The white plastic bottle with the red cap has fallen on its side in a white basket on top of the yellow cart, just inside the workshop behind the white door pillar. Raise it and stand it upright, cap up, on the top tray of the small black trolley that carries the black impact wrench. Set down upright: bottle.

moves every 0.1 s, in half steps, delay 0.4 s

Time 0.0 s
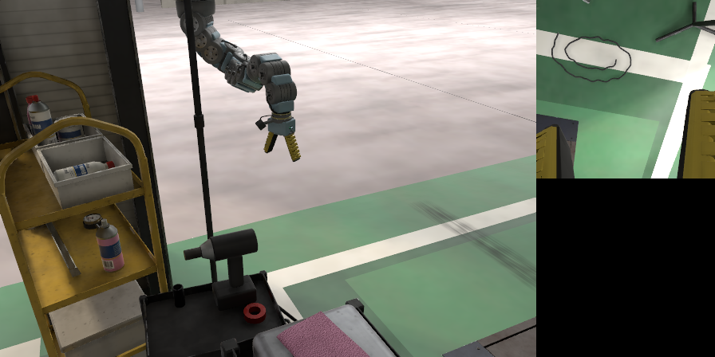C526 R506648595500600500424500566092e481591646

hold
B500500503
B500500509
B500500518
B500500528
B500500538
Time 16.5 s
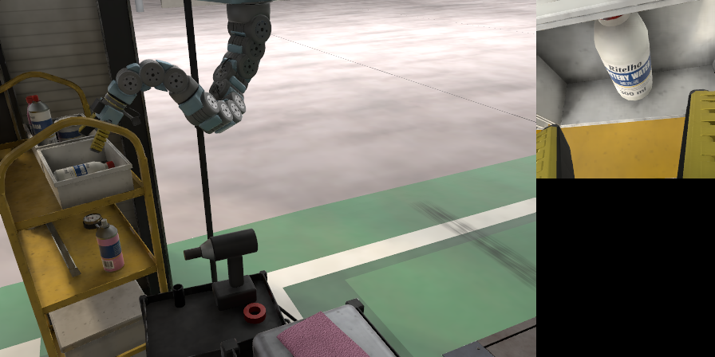C526 R361617557440575472556514418092e442603590

R484574490501496494500
R491564492
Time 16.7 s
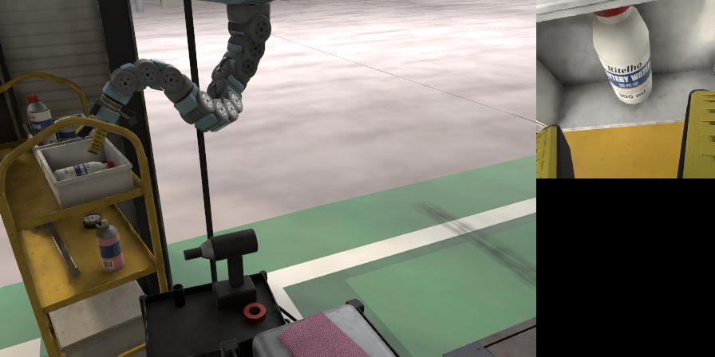C526 R358619556444578473559514420092e437602591

R492550493
R495538497
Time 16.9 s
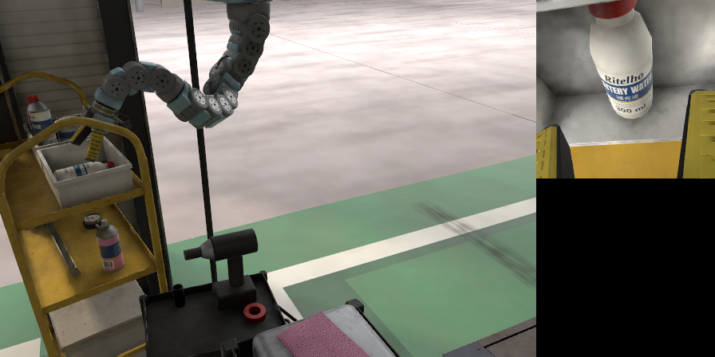C526 R356626554451583474563514423092e432601593

R497526497
R499514498
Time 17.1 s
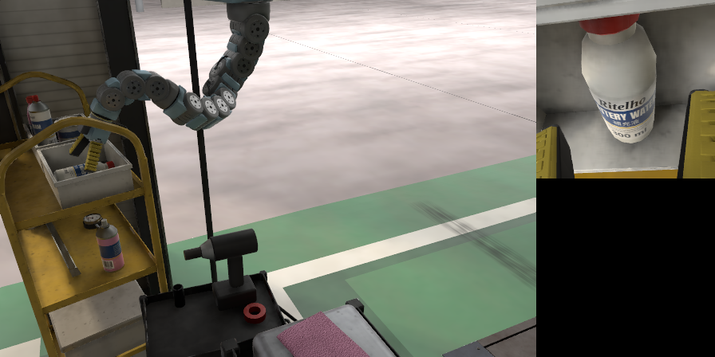C526 R354634553453584474564513424092e429605594

hold
hold
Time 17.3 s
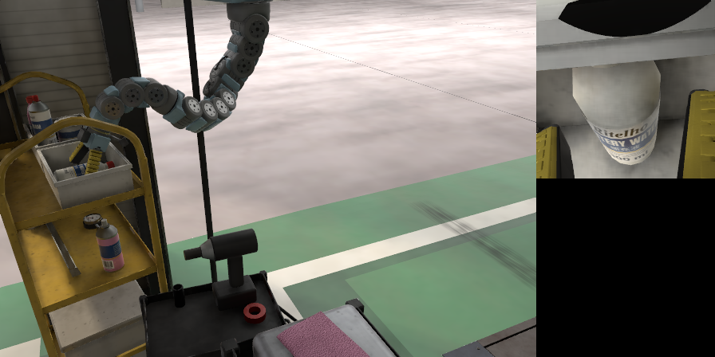C526 R353640552453584474564512424092e428609595

hold
R502500499500500500460
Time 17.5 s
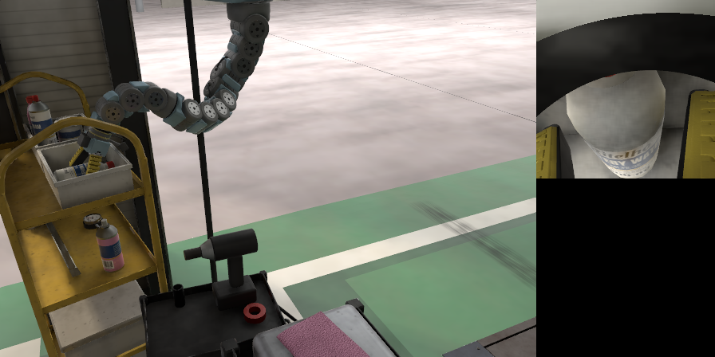C526 R352642552453584474564512424092e428611596

R502500499500500500460
R500500500500500500460
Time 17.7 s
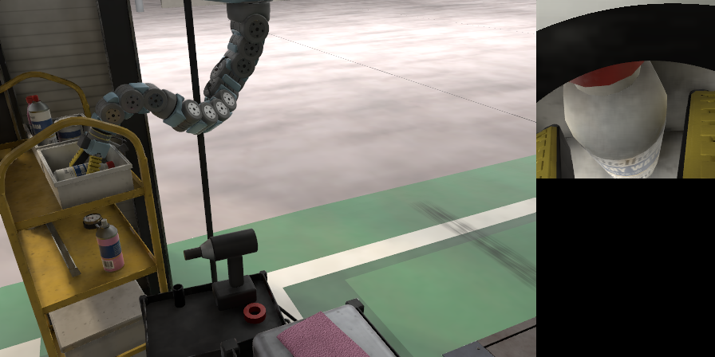C526 R352643552453584474564512424092e428611596

R500500500500500500460
R500500500500500500460
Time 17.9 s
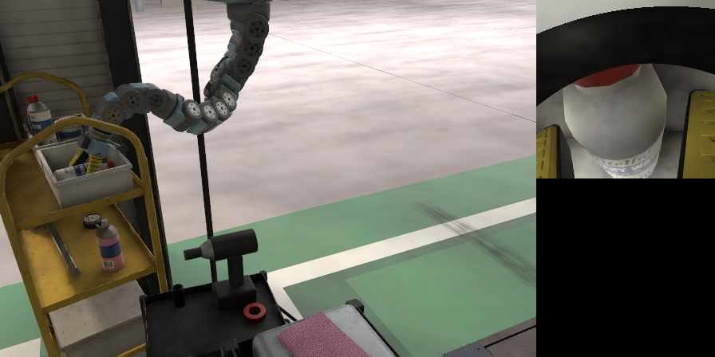C526 R352643552453584474564512424092e428611596

R500500500500500500490
R500490500500500500490
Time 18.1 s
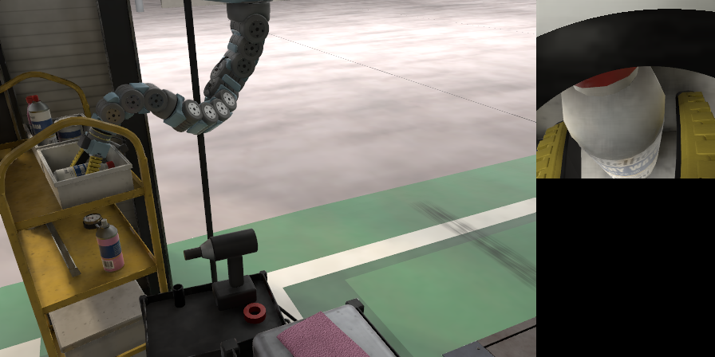C526 R352643552453584474564512424080e428611596

R500474500498500501490
R499452498495500504500
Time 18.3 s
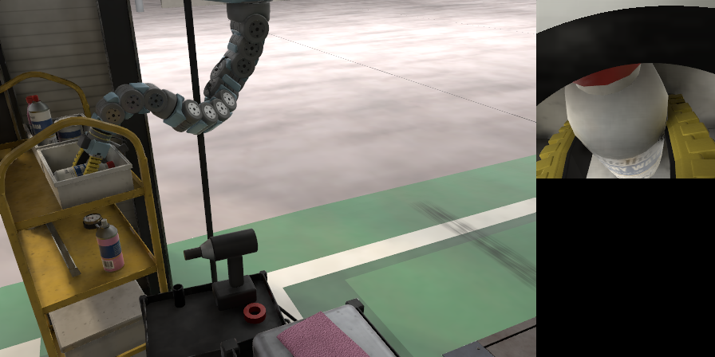C526 R352643552453584474564512424056e428611596

R500432500497498505500
R499420498495498507500e507454492
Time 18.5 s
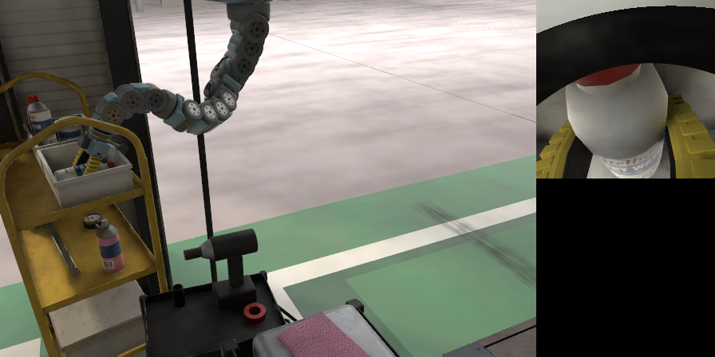C526 R352643552453584474564512424056e428611596

R497412497493500508500e504450489
R497416500495500507500e500454490
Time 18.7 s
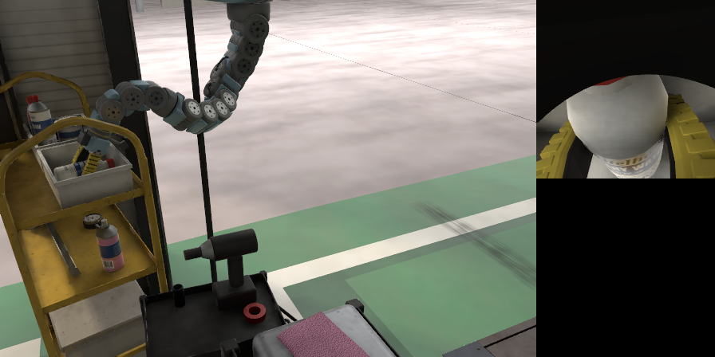C526 R352640552452584473564512424056e428610596

R497428500497500505500e499462493
R499454498498500504500
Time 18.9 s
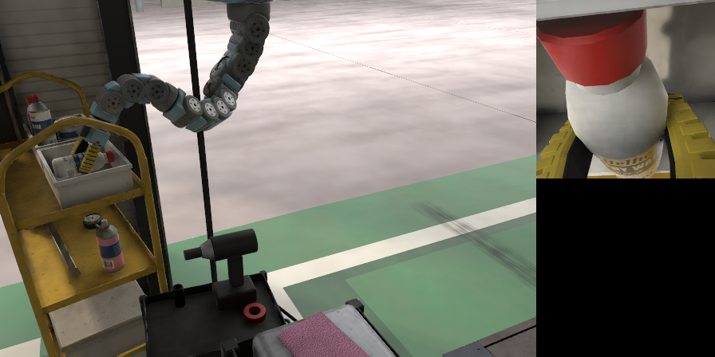C526 R352632552451582471565512425056e428607595

R499480498
hold
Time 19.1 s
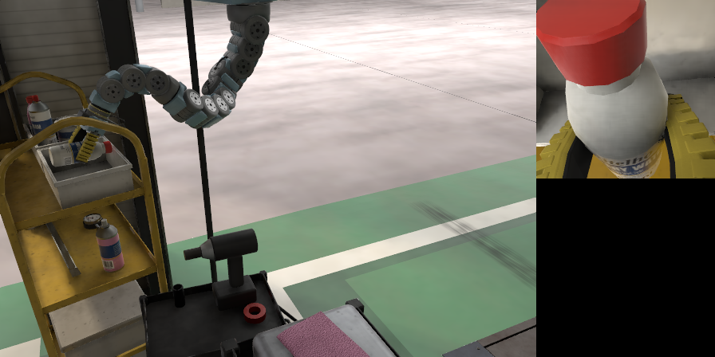C526 R352622552449580469565512425056e429602594

R498498501
hold
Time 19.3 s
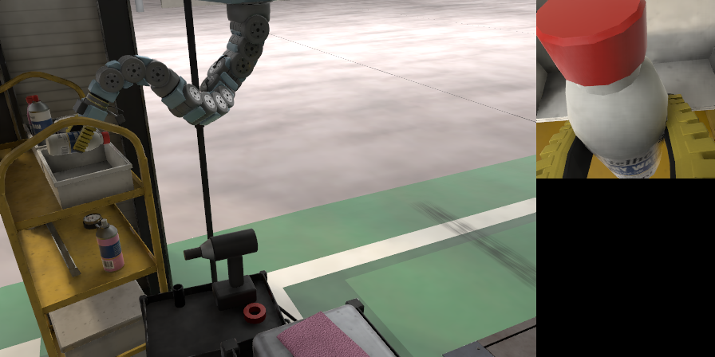C526 R352616552447579468564512424056e429597593

hold
hold
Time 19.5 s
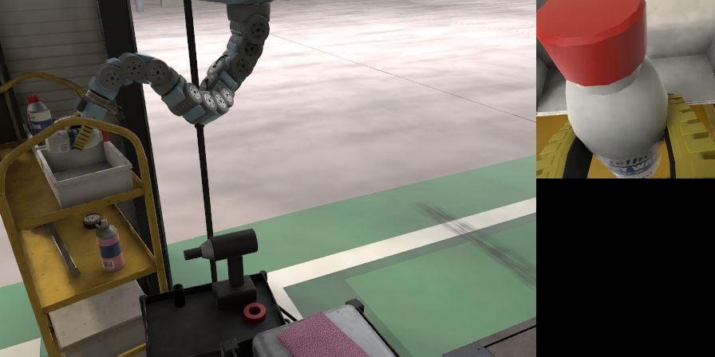C526 R352615551447578468564512424056e429596593

R498496501
hold
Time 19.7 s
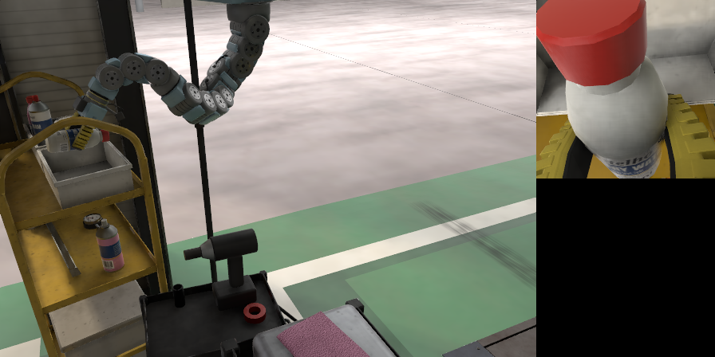C526 R352615552447578468564512424056e429596593

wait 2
R514480504502496512500
R533462512505492522500
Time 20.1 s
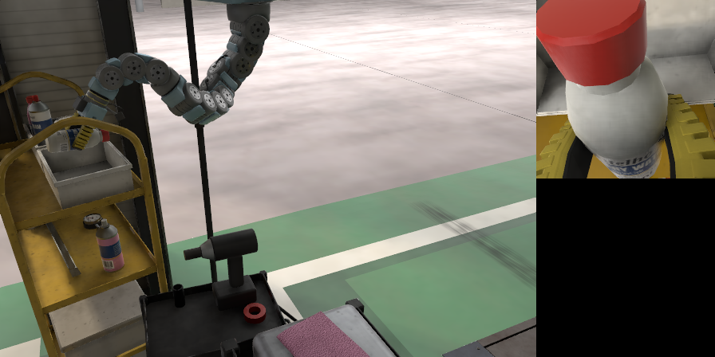C526 R352614552447578468564512424056e429596593

R552452517508488529500
R560446521515486534500
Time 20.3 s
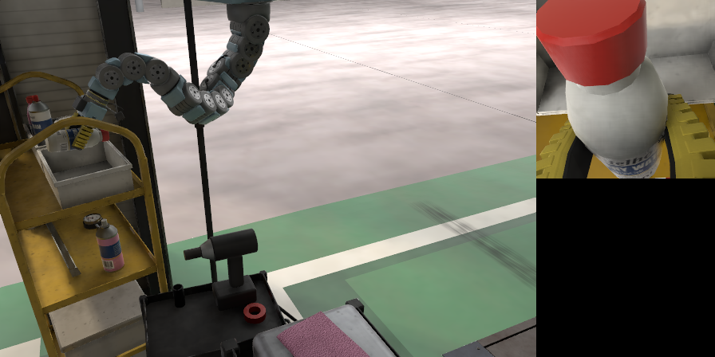C526 R352614552447578468564512424056e429596593

R570438520519486536500
R573428518522484536500
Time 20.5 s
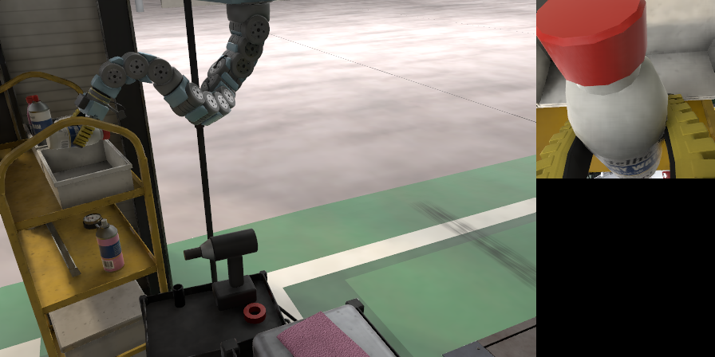C526 R354611553443575467565516426056e431596592

R573424513525484537500
R573424508528482534500
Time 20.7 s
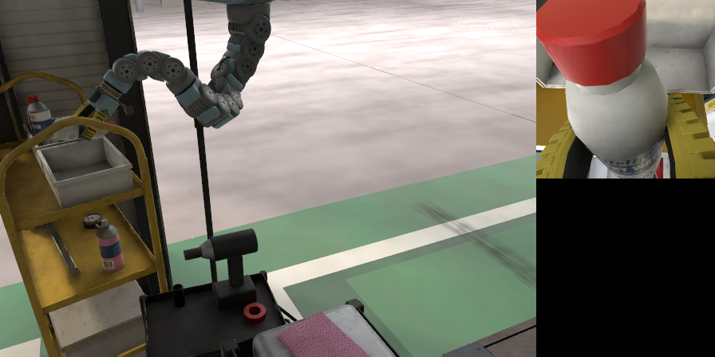C526 R360606555436569466567527430056e441597590

R575426501529480533500
R576430492532480530500
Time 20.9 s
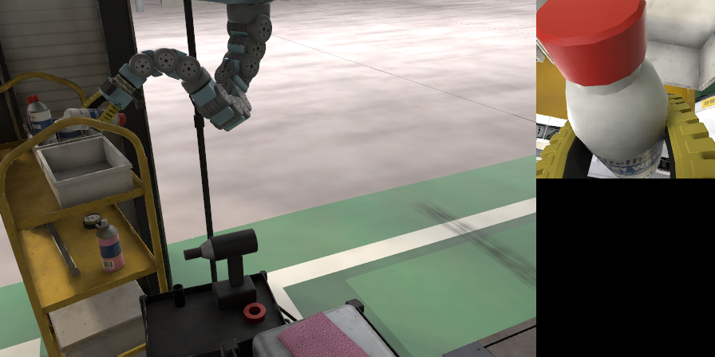C526 R366601557431564466566537435056e452597587

R576440485534480529500
R571450476534478526500
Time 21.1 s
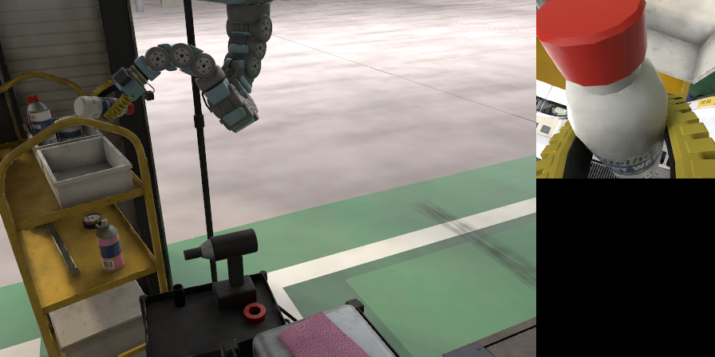C526 R376591559424555467564555446056e462596586

R569464468536476525500
R564474458534476524500
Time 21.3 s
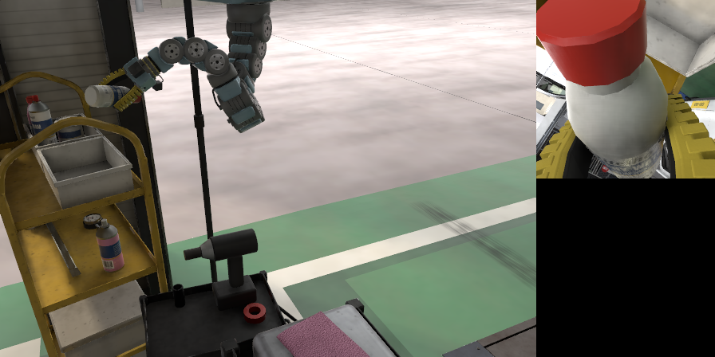C526 R384583559420550466560568458056e471595584

R559490452535474521500
R551502449536472520500e563492508
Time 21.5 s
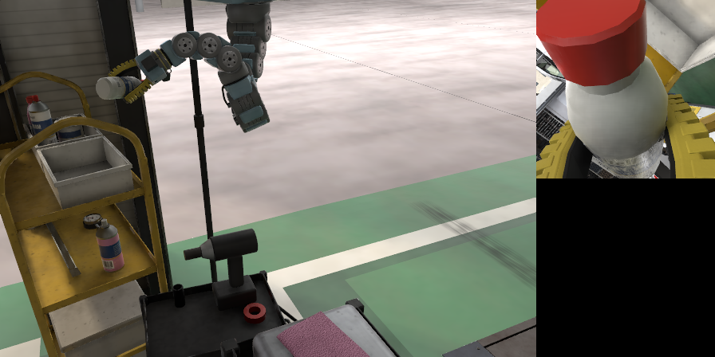C526 R393576557418546466555579472056e478593582

R546514445535472518500
R549516440536470520500
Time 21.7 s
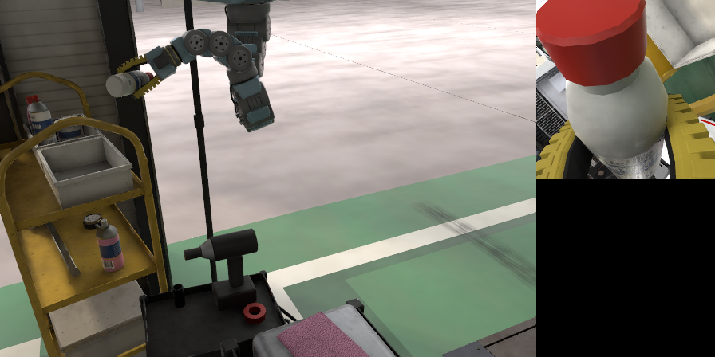C526 R400573553417543465549586489056e484593581

R542526440534470519500
R533540442534470519500
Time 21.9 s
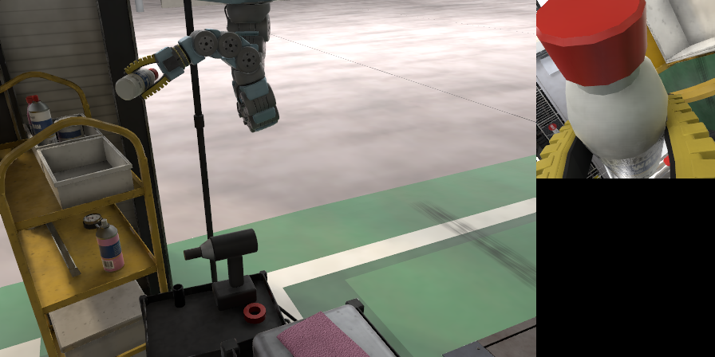C526 R406573548417542462543590505056e488594581

R529546443532470518500
R526550443532470518500
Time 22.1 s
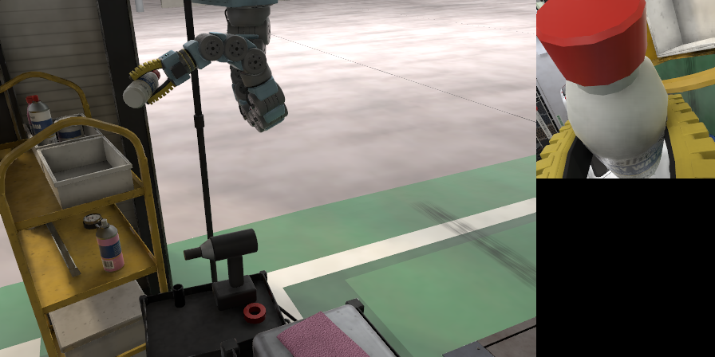C526 R411575541419541459535591522056e495593581

R522556444531468519500
R518558447529466517500
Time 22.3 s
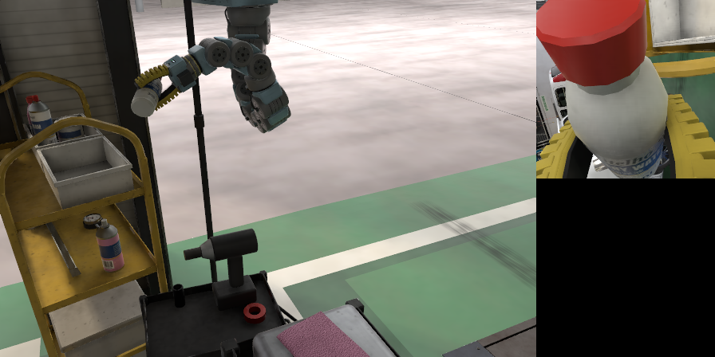C526 R416578535420541456525589537056e498596582

R515562449529466517500e492526519
R513564449529466520500e490526523
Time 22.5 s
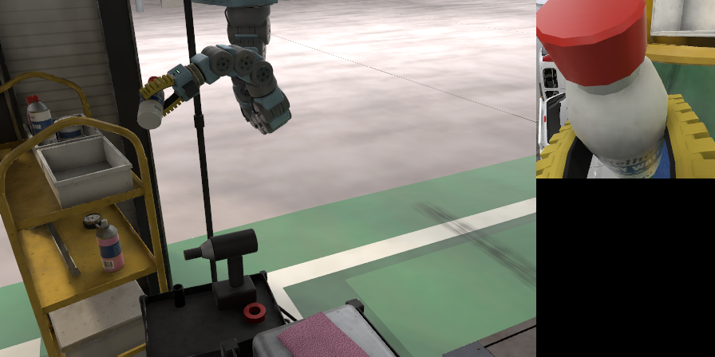C526 R418582530422541453517586548056e498599582

R508570452528464521500
R505570455525464521500
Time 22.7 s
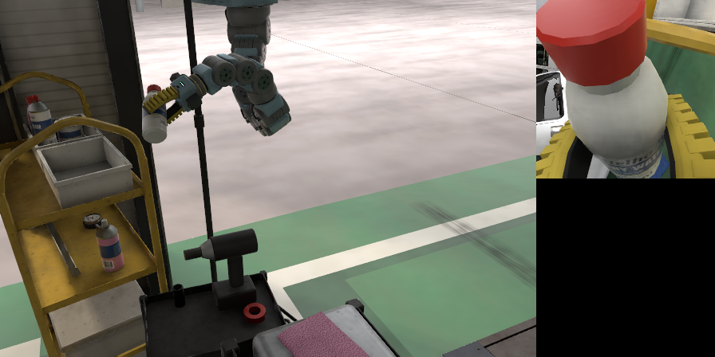C526 R421590522425541448501579562056e498603583

R502568455524464520500
R502574455524464520500
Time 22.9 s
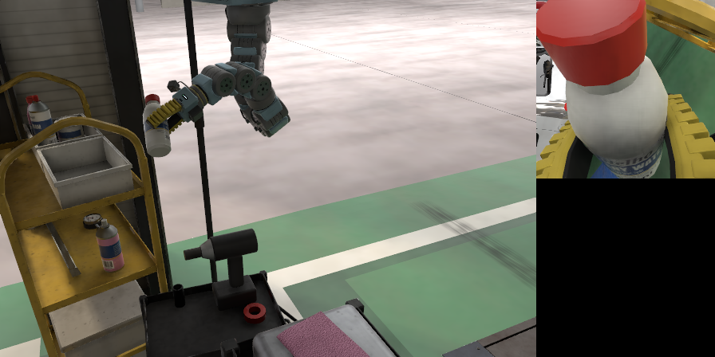C526 R423596516429542443487571569056e497606584

R500574459520462522500
R500572459520462522500
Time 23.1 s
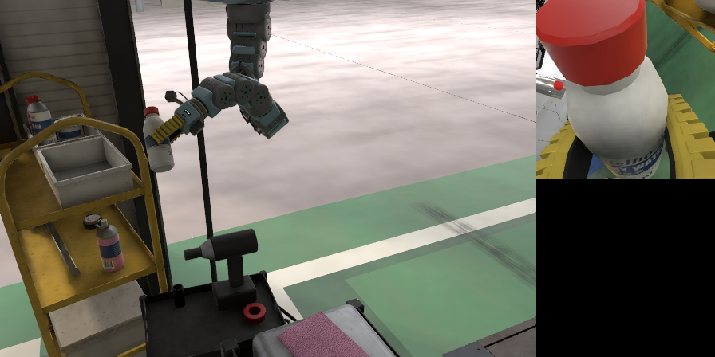C526 R423604511433543439471561574056e496610586

R497572458520462522500
R496574460518460522500e455528508
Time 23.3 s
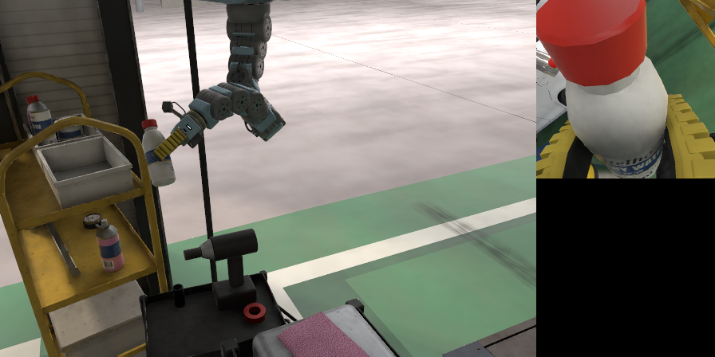C526 R424612505439544434457551574056e493614587

R494576464515460521500e454526509
R494576464515460521500
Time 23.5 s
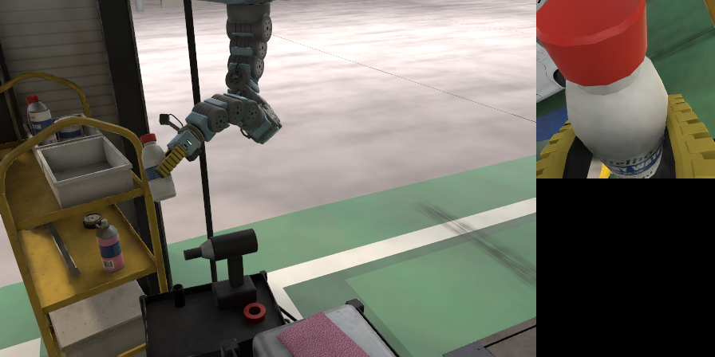C526 R424620501444544430442541571056e489618588

R491572463515458521500
R489572468514458520500
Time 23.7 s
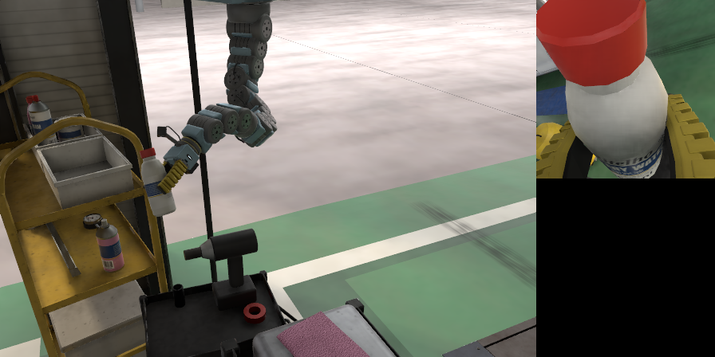C526 R423628496451545426430529565056e485622588

R489564473509462518500
R491552479507468515500
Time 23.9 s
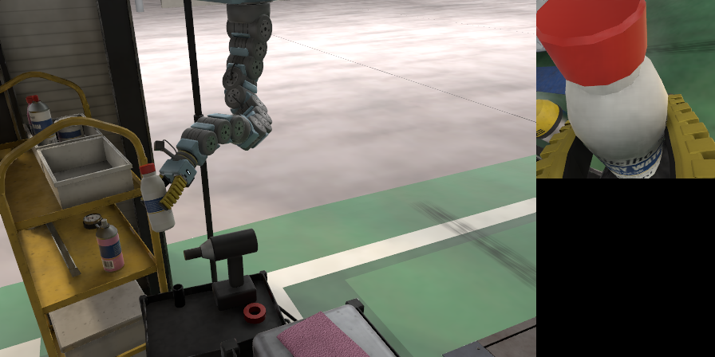C526 R423635493456545422421522557056e480625589

R495542484508474509500
R494528489505480506500
